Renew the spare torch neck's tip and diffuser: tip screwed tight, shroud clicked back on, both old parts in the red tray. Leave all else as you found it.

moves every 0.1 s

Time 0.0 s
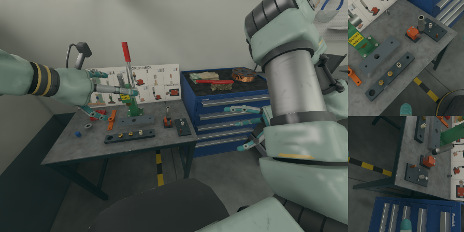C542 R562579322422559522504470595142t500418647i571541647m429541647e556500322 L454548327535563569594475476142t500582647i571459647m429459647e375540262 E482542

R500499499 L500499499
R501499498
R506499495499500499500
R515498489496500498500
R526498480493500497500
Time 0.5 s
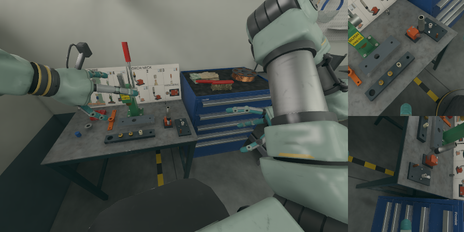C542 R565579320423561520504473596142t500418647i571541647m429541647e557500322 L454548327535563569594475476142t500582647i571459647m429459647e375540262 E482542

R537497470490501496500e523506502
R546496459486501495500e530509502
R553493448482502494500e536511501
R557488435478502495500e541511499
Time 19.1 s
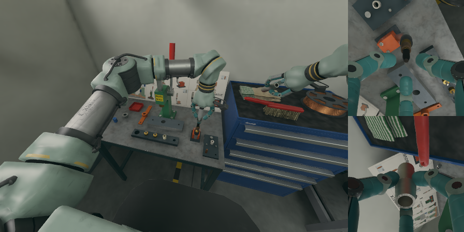C542 R617563370492571570416533457020t500482645i515508645m484509645e634549264 L534590346500600500467500406030t500522647i520489647m480489647e464533331 E514542

hold
hold
hold
Rt500519489i476487484m524486485
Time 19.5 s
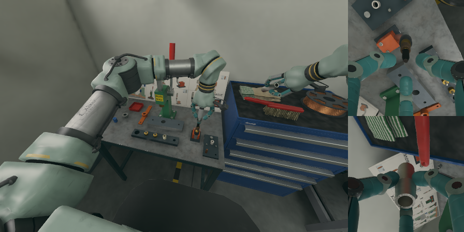C542 R617563370493571570416533457020t500482645i515508645m484509645e634549264 L534590346500600500467500405030t500522647i520489647m480489647e465533331 E514542

R497498499 L498498499
R496497499 L497498500
R495497499
hold
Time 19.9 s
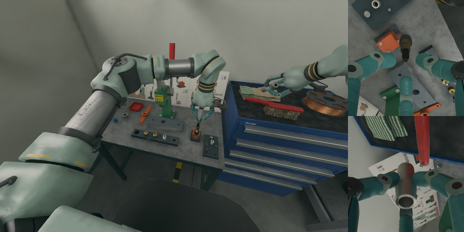C542 R616563370493571570416533457020t500482645i515509645m484510645e634549265 L533590346500600500467500405030t500522647i520489647m480489647e464533331 E514542

L498499499
hold
R499498499
L498500499t500498500i498501500m502501500
L498506499t500496499i495503498m505503498
L499514499t500498500i498501500m502501500
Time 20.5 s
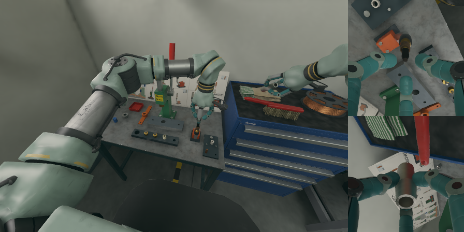C542 R616563370493571570416533457020t500483645i515509645m484510645e634549265 L533591347500600500467500405026t500521646i518489646m482490646e464533331 E514542

L499519499t500495498i494503497m506503497
L499520499t500500501i500500501m500500501
L499517499e501517502
L499515499t500502501
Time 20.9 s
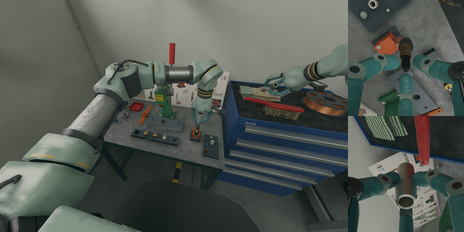C542 R616563370493571570416533457020t500483645i515509645m484510645e634549265 L533597347500600500467500405020t500518646i515491646m485491646e464538332 E514542

L499510499
hold
hold
Lt500496500i497502500m503502500
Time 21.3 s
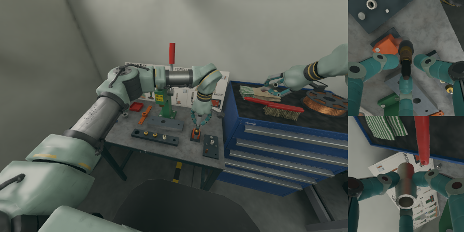C542 R616563370493571570416533457020t500483645i515509645m484510645e634549265 L533601347500600500467500405023t500520647i517490647m483490647e464540332 E514542

Lt500495500i496503500m504503500
Lt500495500i495503500m505503500
Lt500495500i495503500m505503500
Lt500495500i495503500m505503500
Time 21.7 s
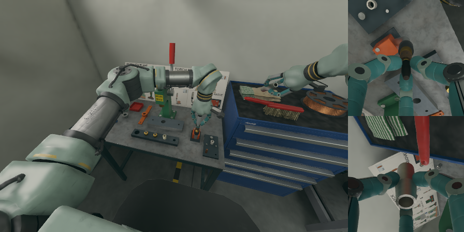C542 R616563370493571570416533457020t500483645i515509645m484510645e634549265 L533601347500600500467500405012t500514647i512493647m487493647e464540332 E514542

Lt500495500i495503500m501500500
Lt500499500i497502500m500500499
Lt500491495i488506493m513507492
L498499499t500484490i479512485m523513485
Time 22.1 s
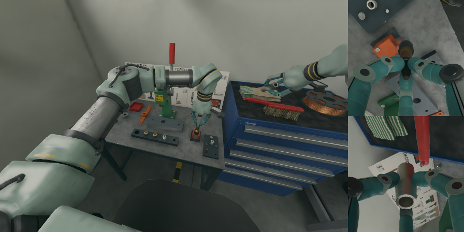C542 R616563370493571570416533457020t500483645i515509645m484510645e634549265 L533601347500600500467500405007t500511647i509495647m489494647e464540332 E514542

Lt500482489i478513483m525514483
L498498499500499499500
L498498499500491499500i478511484
L498498499500482500500
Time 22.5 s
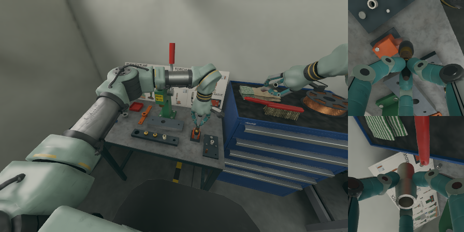C542 R616563370493571570416533457020t500483645i515509645m484510645e634549265 L533601347500600500472500404006t500510646i509496646m490494646e464541332 E514542

L498498499500475500500m523514484
L498498499500472500500t500483490i476511483m524515483
L498498499500476500500t500484491i477510484m521515485
L499498499500482500500m520516485
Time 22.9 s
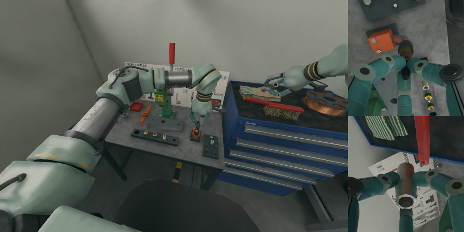C542 R616563370493571570416533457020t500483645i515509645m484510645e634549265 L533601347500600500502500400006t500510646i510497647m492492646e464542332 E514542

L499498499500486500500t500484490i475508483m519517485
Ri476486483m525487484 L499498499500488500500t500482489i474509482m520518484
L499498499500489500500t500480488i471510479m522520481
L499498499500489500500t500478486i468511476m525522478
